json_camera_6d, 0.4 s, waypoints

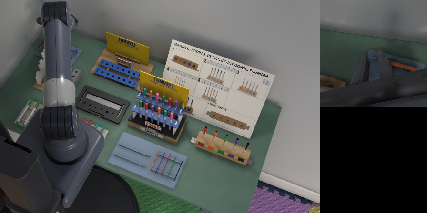R -531 -260 2047, -67 40 62, -6 -86 50, 20. Base. Camera 1689, 4 -51 -86
{"arm": {"position": [-0.531, -0.260, 2.047], "rotation": [-0.741, -0.297, -0.603, -0.059, -0.865, 0.499], "gripper": 0.020}, "base": [0.000, 0.000, 0.000]}

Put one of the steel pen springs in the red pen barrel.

{"arm": {"position": [-0.537, -0.260, 2.049], "rotation": [-0.740, -0.297, -0.603, -0.058, -0.865, 0.498], "gripper": 0.020}, "base": [0.000, 0.000, 0.000]}
